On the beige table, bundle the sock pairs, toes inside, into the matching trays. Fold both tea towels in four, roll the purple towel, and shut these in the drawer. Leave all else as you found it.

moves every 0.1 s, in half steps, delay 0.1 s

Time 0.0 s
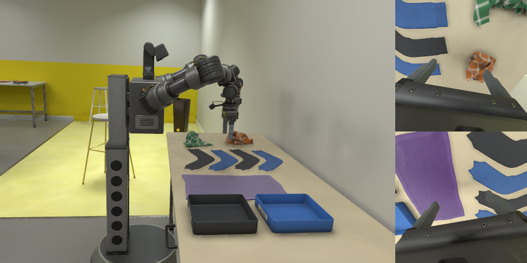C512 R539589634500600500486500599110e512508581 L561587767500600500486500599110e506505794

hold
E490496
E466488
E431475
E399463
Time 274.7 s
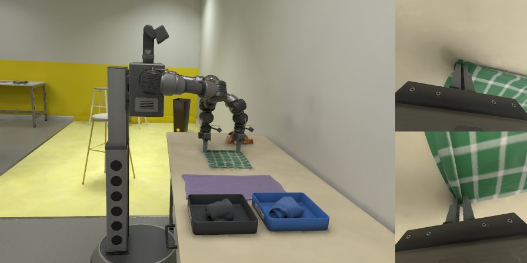C512 R517639730501600497514497401009e528539682 L569638736501600499514498401003e522537764

R501504492500500500495 L500504494500500500495
hold
hold
hold
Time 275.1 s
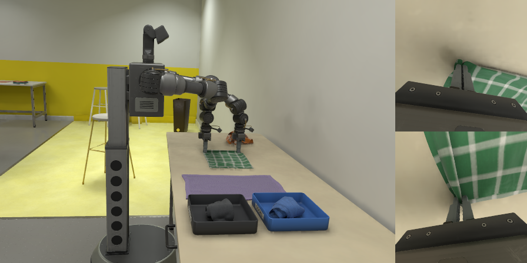C512 R517639730501600497514497401008e528539680 L569638735501600499514499401002e522537762

hold
R500492494 L500492496
R501480490 L499480492
R501470488502500500500 L501470490
R501464488 L499466488
R499462486502500500500 L499464490502500502500
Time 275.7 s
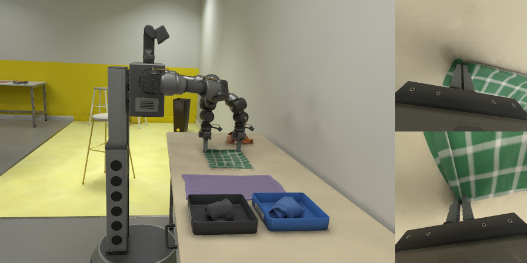C512 R517636728501600497514497401008e529537679 L569636734501600499514499401002e522535763

R499464484 L499464488
R501464482502500500500 L501462488
R501464482 L501462488
R501460482502500500500 L499460488
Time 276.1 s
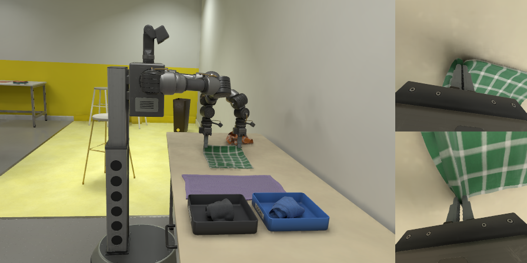C512 R517629725501600499514499401008e532532674 L569629732500600500514500401002e522530761

R501460482502500502500 L499458486
R502458480502498502500 L499458486502498500500
R502456478500496500500 L501458484502496500500
R502456474500494500500 L501456484500494500500
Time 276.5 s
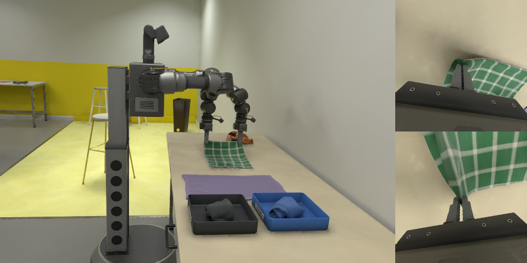C512 R518621722500600500514500401008e534526669 L569621729500600500514500401002e522525760

R502454474500494500500e506458474 L499454484500494500500
R502454474500494500500e504444472 L499452484500494500500
R502452472500494500500e498432478 L499452482500494500500
R502450470500494500500 L499450482500494500500
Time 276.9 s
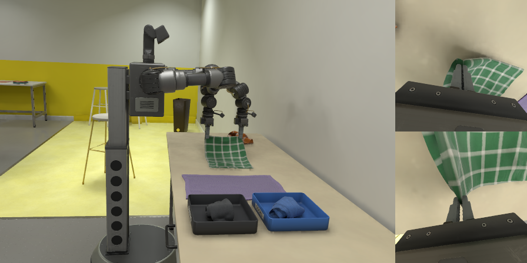C512 R518612717500600500518500402008e535518664 L570612726500600500518500402002e522519759

R503448468500494502500 L499448482500494500500
R503448468500492502500 L500448480500492500500
R503450468 L500450480500494500500
R502466478498496500500 L499466488500496500500
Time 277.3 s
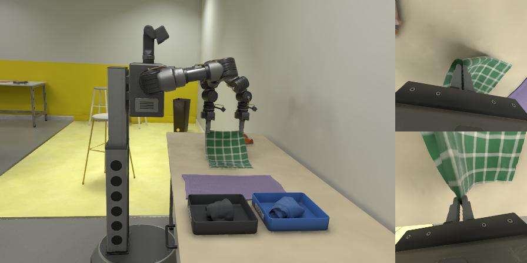C512 R519602711500600501522501402008e535507658 L570602722500600500522500402002e521513756

hold
hold
R502500502500500500500
hold
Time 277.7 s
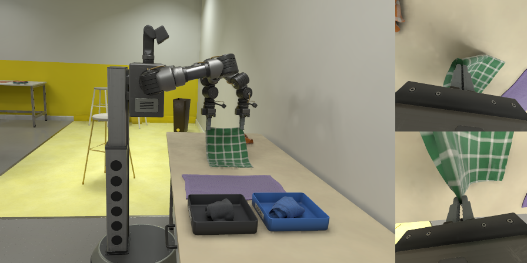C512 R519598708500600500524500403008e535504655 L569598721500600500524500403002e520511755

R500500500 L500500498
hold
hold
hold
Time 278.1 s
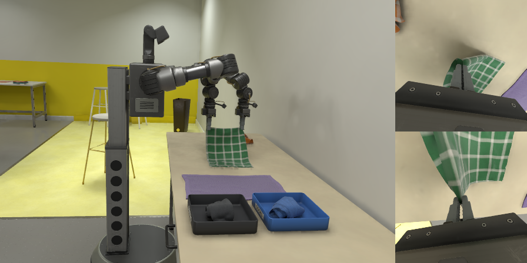C512 R519598708500600500524500403008e535504655 L570598721500600500524500403002e520511755

R501464488500496500500 L501464490500496500500
R502430474500492500500 L502430478500492500500
R501408462500490500500 L500406470500490500500
R497414460500490500500e482430448 L494412469500490500500e481446462
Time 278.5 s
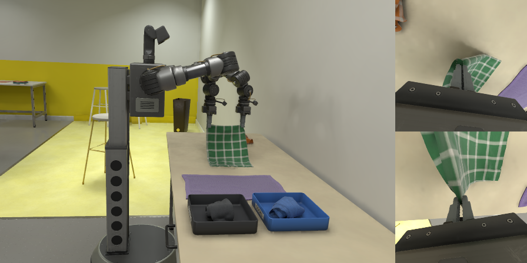C512 R520592706500600500526500403008e535499651 L570592719500600500526500403002e519507753

R499418462500492500500 L496418472500490500500e479448462
R503424464500492500500e472428450 L498424478500490500500e475446462
R503432462500492500500e466428449 L496432480500490500500e477456466
R501440458500490500500e468438449 L494438479500492500500e478460470
